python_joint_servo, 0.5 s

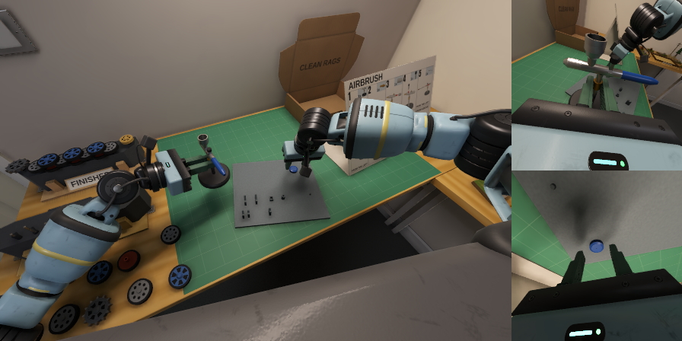R joints 105 42 -99 95 -112 69 64, 570 -234 849, 27 -3 -96, 9 100 0, 46. L joints 53 30 -37 104 -96 40 -39, 539 33 961, 37 -90 -22, -92 -38 1, 13. Torso joints 437. Base. Head -11 50. Camera 173 -15 1343, 62 -13 -77, -20 -98 0
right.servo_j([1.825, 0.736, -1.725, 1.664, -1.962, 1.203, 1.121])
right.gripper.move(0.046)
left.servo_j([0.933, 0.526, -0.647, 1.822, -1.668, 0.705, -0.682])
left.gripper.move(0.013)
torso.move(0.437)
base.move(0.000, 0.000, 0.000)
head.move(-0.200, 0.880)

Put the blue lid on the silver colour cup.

right.servo_j([1.781, 0.711, -1.732, 1.604, -1.988, 1.158, 1.106])
left.servo_j([0.932, 0.527, -0.646, 1.826, -1.665, 0.702, -0.683])
left.gripper.move(0.000)
head.move(-0.199, 0.879)
